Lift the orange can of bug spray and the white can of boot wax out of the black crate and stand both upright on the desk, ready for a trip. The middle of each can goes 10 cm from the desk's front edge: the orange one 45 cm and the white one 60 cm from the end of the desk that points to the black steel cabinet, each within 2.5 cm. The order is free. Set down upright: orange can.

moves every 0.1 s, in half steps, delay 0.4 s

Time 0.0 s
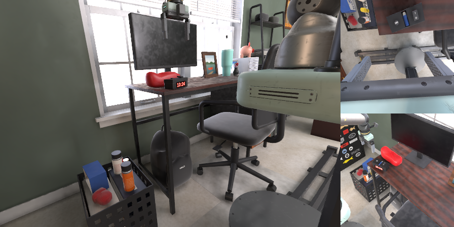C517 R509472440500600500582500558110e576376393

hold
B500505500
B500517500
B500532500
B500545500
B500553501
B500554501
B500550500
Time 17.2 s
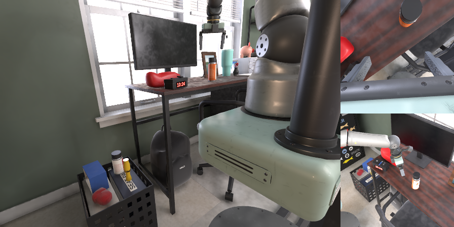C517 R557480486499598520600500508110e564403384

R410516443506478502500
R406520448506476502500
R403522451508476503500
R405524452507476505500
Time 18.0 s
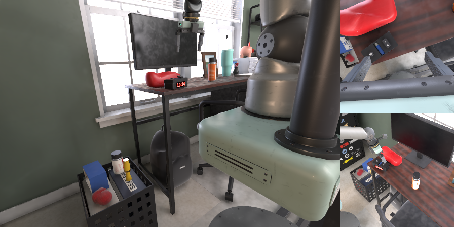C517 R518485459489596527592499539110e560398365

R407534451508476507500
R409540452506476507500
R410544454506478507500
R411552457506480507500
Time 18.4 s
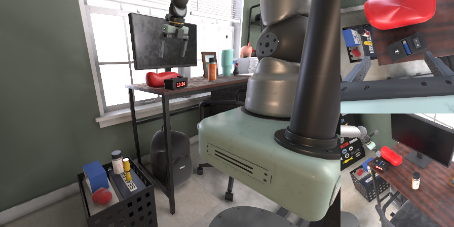C517 R497491448481593530583499556110e557398365

R416558463506482507500
R422568469504484506500
R426574475504486506500
R430582481504488506500
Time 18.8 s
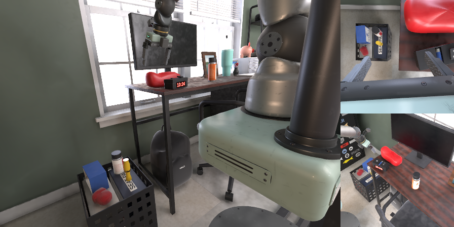C517 R477500438471591531572500569110e551400370

R436588487504490506500
R446592495502492505500
R453596500503492503500
R460598504503494503500
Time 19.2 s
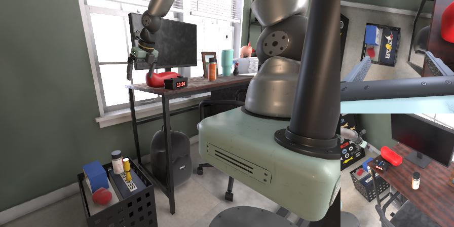C517 R460516431464588530564500577110e537406378

R463600508
R469602514501498503500
R471604515
R473602516
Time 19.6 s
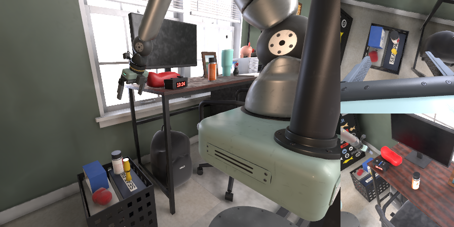C517 R449537430460587529559500581110e518417382

R475602516502498501500e432586511
R474602518e438590511
R472604517e449594517
R472600519500500500500e459594519
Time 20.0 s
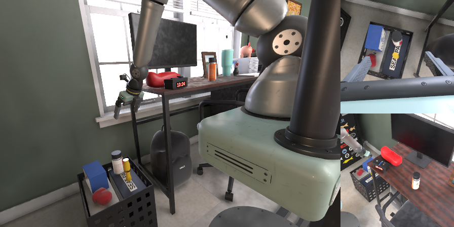C517 R442559433458586529557500582110e501434386

R472594519
R473582520
R477568517
R480550514
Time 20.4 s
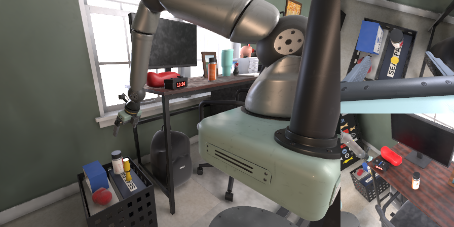C517 R436582437458586529556500583110e489454390

R483536511
R488522508500498500500
hold
hold
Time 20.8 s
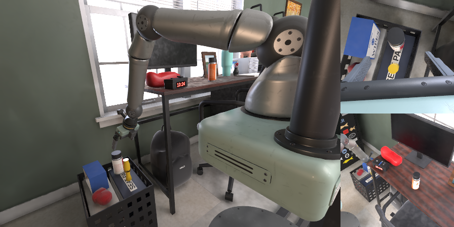C517 R430599441458586529556500583110e486470394

hold
hold
R494514504
R483534511
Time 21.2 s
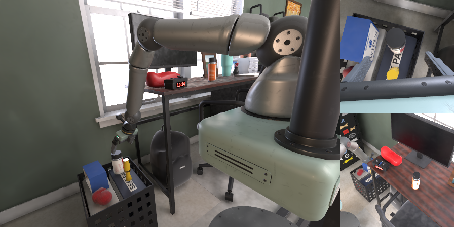C517 R428603442458586529556500583110e486474395

R474554518
R468566522
R466572524
R466568522
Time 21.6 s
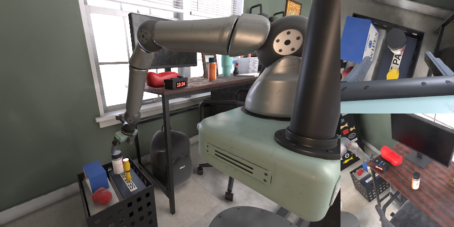C517 R426607443458586529556500583110e486478396

R474556518
R480542514
R483530511
R488524508
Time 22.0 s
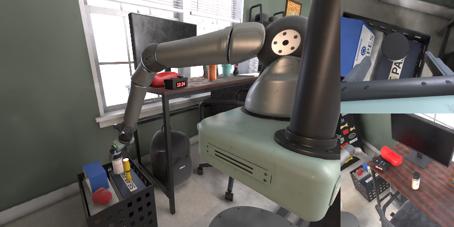C517 R420620447458586529556500583110e487492400

R494512504
R497504501
hold
R500502500500500500460
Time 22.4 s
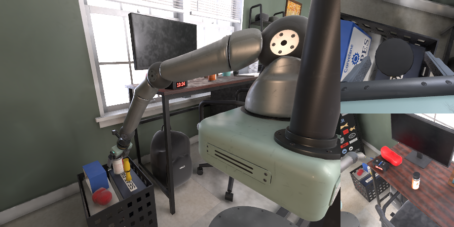C517 R415629450458586529556500583110e491510403

R502500501500500500460
R502500501500500500460
R500500500500500500460
R500500500500500500460
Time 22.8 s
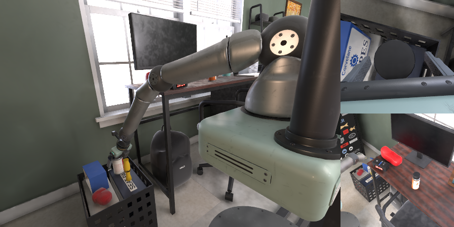C517 R415630451457586529556500583110e491511403

R500500500500500500460
R500500500500500500490
R500500500500500500490
R500500500500500500490
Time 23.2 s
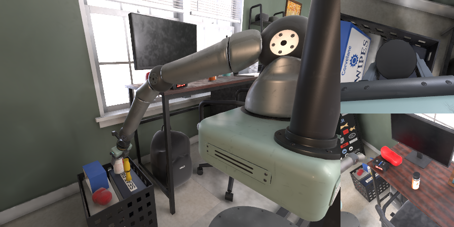C517 R415630451457586529556500583059e491511403

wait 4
R500482500
R500460500
R498432499
R501416498
R505400498500502500500
R512394496
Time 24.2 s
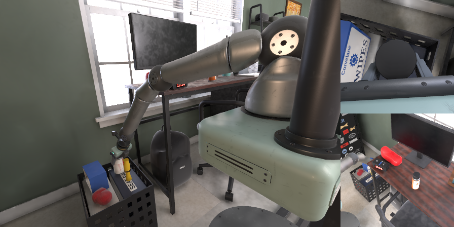C517 R415627451458586529556500583059e490506403

R520390492
R527392491500502500500
R529394490
R532396488500502500500
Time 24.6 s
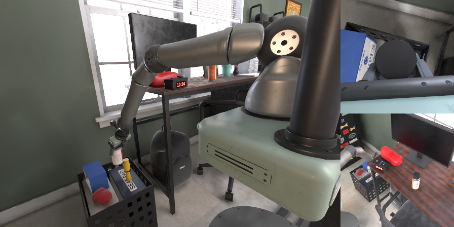C517 R416608450457586529556500583059e488484402

R536396488
R537396486500502500500
R537396486498504499500
R537396486
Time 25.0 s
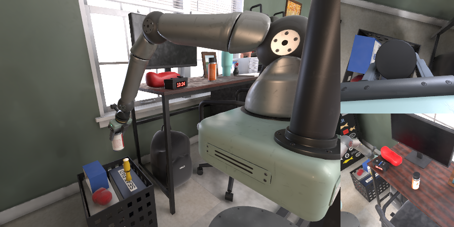C517 R422585448457585530557500582059e492459399

R537398486501502498500
R537398486
R539396487500502500500
R542396490500504500500
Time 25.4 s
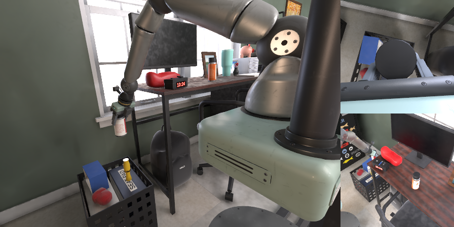C517 R430562445458586530559500581059e503438395

R542398490500504500500e577434481
R542400490500504500500
R548400492500504500500
R550400493500506500500
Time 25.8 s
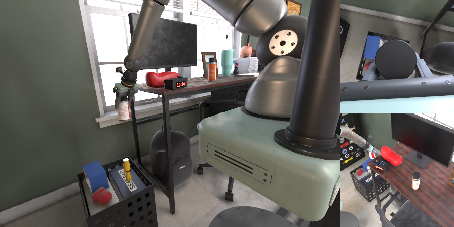C517 R439540442459586531561500580059e516421389

R552402498500506500500
R554404498500506500500
R561406503500508500500
R566410505498510499500
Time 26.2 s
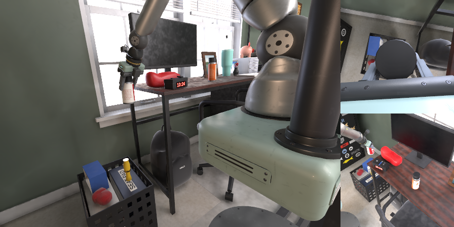C517 R449518440460586533563500578059e534409383

R571416511498512499500
R575420517500514500500
R583428522500516500500
R588438528500518500500
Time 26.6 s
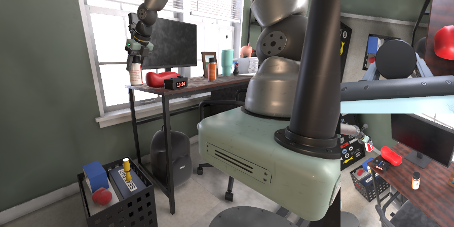C517 R462497440462586535568500574059e549401372

R593448536500520500500
R596458542501522498500
R598468547501522498500
R599474549500524500500
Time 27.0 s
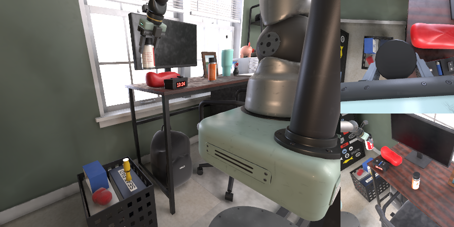C517 R479481444466586539575500566059e559397359

R601482550500524500500
R599486549500524500500
R600488552500526500500
R600490552502526501500
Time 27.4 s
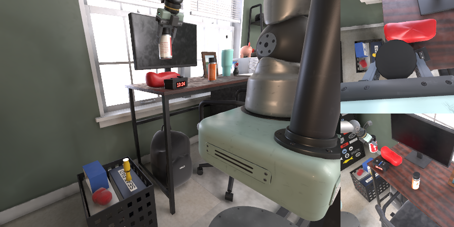C517 R500472453473586544585500553059e563396354

R600492552503524499500
R601492550501524498500
R601494550500524500500
R602494548500524500500
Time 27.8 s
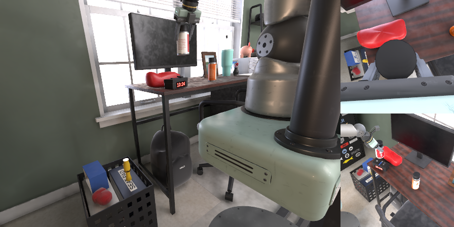C517 R522470464481586548594501535059e564396354

R602494548500524500500
R598494551500522500500
R597494555500520500500
R596498557501520498500
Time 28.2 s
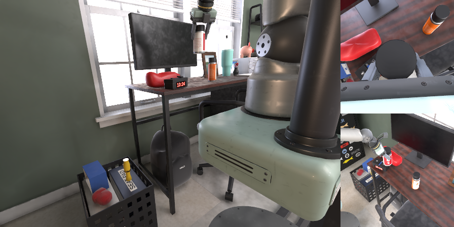C517 R544468475491586551598500518059e565397359

R592502562503518499500
R586506568502516501500
R579512576500514500500e522526579
R570518583501512498500
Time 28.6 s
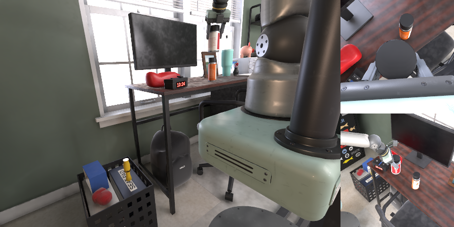C517 R566467487499586551600500502059e567398370

R561524589503510499500
R550528591502506501500
R540536594500504500500
R536544592500504500500
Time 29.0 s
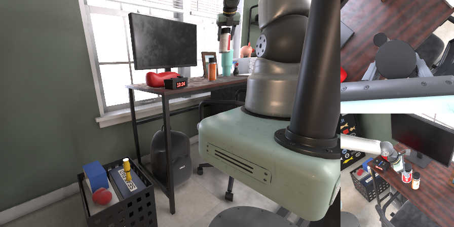C517 R585469502505586551599500490059e571404387

R528550587503504499500
R520554578
R510556559
R506554541
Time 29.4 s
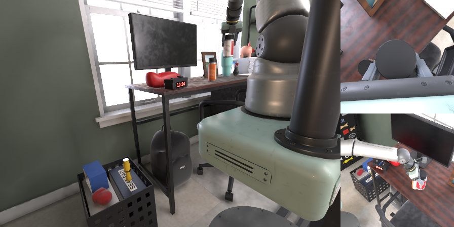C517 R595477523508586550599500485059e576417407

R501540522502502501500
R499530508
R499516502500500500500
hold
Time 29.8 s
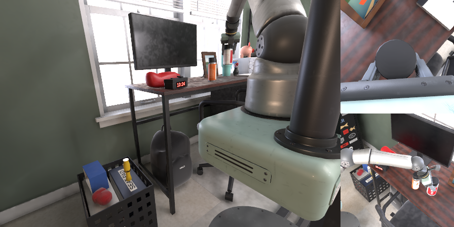C517 R600489538509586551599500484059e578430420

hold
hold
hold
R498516499500500500504
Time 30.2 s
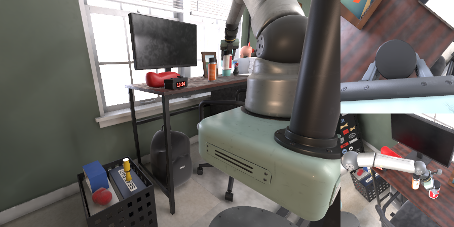C517 R600495540509586551599500483059e578432422

R499534497
R498550499
R499554497
R498548499
R498534499
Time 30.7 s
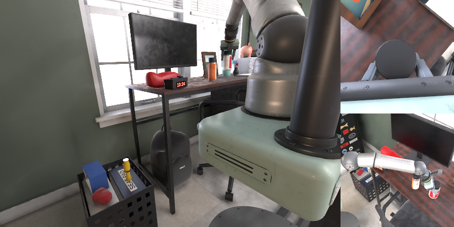C517 R600497540509586551599500483059e578432422

R498526499
R500520500
hold
hold
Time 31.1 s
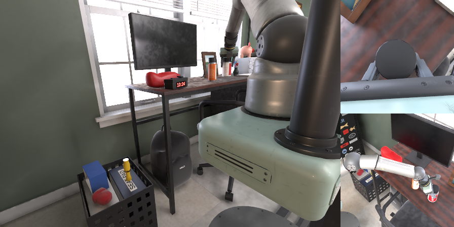C517 R600508539509586551599500483059e578434424

R501508498500500500540
R501508498500500500540
R500506500500500500540
R500500500
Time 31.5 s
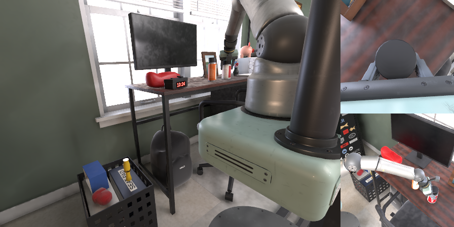C517 R600511539509586551599500483059e578435424

hold
hold
R500492496
R498482489
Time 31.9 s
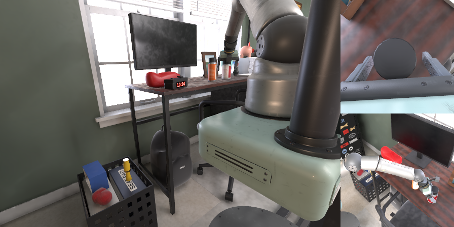C517 R600512539509585551599500483110e578435424

R496466482
R495452473
R494438464
R492428457
R492426457
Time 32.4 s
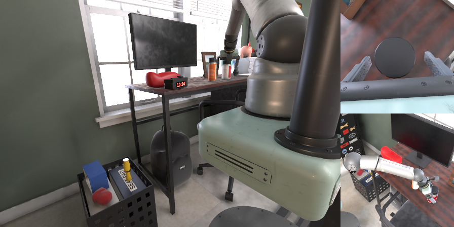C517 R599509538509585551599500483110e578431422

R494430459
R494440464
R495450468
R498462478
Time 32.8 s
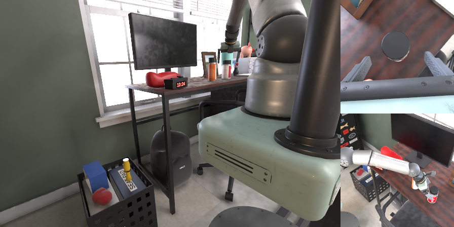C517 R598495529509585551599500483110e576421412

R499474485
R499484491
hold
R500500500
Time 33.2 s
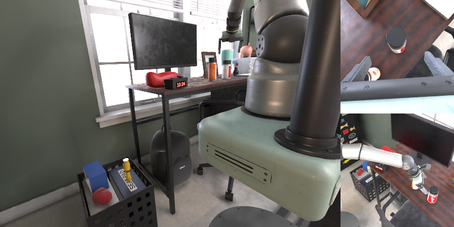C517 R596482522509585551599500483110e574414404

hold
hold
R500500500
hold
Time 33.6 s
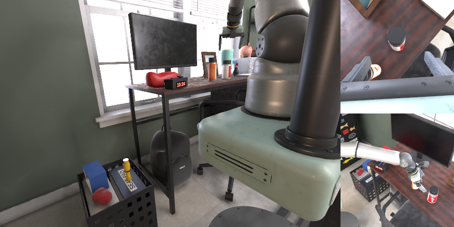C517 R596480520509585551599500483110e574413403

hold
hold
hold
hold
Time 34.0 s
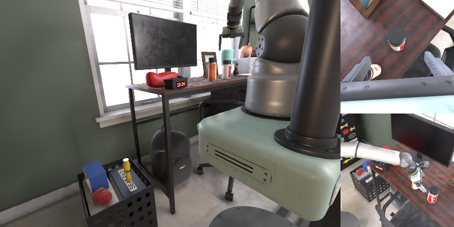C517 R596479520509585551599500483110e574413403

hold
hold
hold
hold
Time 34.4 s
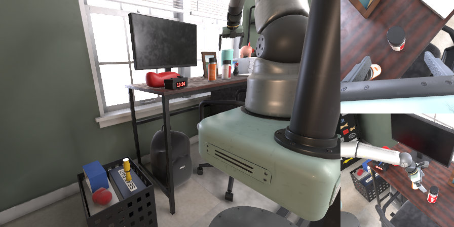C517 R596479520509585551599500483110e574413403

done
